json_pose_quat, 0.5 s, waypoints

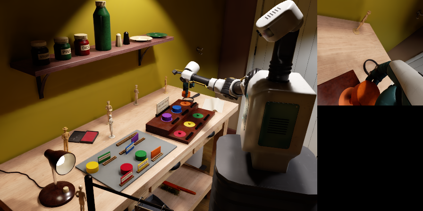R 355 -792 1013, -1 0 -100, 21 -98 0, 48, tips 16 15 124, 24 78 125, 7 79 125, -10 43 56, -22 42 51. Base. Camera 190 878 1684, 18 -89 -42, -98 -21 2
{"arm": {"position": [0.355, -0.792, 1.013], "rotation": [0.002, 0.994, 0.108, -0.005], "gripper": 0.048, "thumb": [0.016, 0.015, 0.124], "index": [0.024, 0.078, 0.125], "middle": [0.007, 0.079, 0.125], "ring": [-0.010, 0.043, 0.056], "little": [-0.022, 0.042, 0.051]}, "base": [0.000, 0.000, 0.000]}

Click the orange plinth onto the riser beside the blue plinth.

{"arm": {"position": [0.355, -0.792, 0.973], "rotation": [0.007, 0.994, 0.111, -0.015], "gripper": 0.034, "thumb": [0.018, 0.047, 0.115], "index": [0.022, 0.061, 0.122], "middle": [0.006, 0.062, 0.121], "ring": [-0.010, 0.043, 0.055], "little": [-0.021, 0.041, 0.052]}}
